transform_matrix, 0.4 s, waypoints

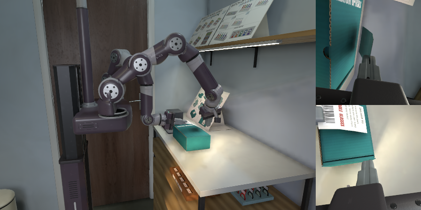R 541 -129 1040, 18 54 -83, 97 3 23, 0. L 455 -8 1016, 98 6 -18, 18 1 98, 0. Base. Camera 62 -1061 1363, 21 95 -22, 98 -22 0
right matrix: -0.145 0.974 0.177 0.541 0.843 0.028 0.537 -0.129 0.518 0.227 -0.825 1.040; gripper: 0.000
left matrix: -0.057 0.180 0.982 0.455 0.998 0.006 0.056 -0.008 0.004 0.984 -0.180 1.016; gripper: 0.000
base: 0.000 0.000 0.000

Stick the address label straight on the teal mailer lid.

right matrix: -0.147 0.973 0.178 0.539 0.845 0.030 0.534 -0.047 0.514 0.229 -0.827 1.030
left matrix: -0.056 0.180 0.982 0.455 0.998 0.005 0.056 -0.008 0.005 0.984 -0.180 0.986; gripper: 0.002
